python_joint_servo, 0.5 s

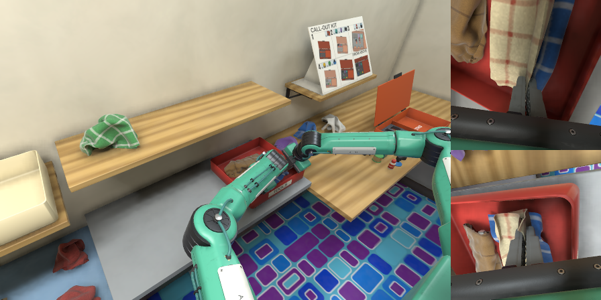R joints 107 59 -116 97 -101 56 -48, 686 -394 884, 44 0 -90, -90 -1 -44, 3. L joints 97 -14 -106 59 80 -71 -12, 685 -205 883, 43 0 -90, -90 -1 -43, 3. Torso joints 541. Base. Camera 183 281 1605, 64 -46 -61, -58 -81 -1
right.servo_j([1.859, 1.033, -2.032, 1.698, -1.766, 0.984, -0.832])
right.gripper.move(0.003)
left.servo_j([1.696, -0.250, -1.857, 1.025, 1.393, -1.242, -0.205])
left.gripper.move(0.003)
torso.move(0.541)
base.move(0.000, 0.000, 0.000)

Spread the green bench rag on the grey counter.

right.servo_j([1.856, 0.991, -2.022, 1.624, -1.633, 1.078, -0.931])
right.gripper.move(0.016)
left.servo_j([1.664, -0.261, -1.796, 0.936, 1.492, -1.301, -0.328])
left.gripper.move(0.016)
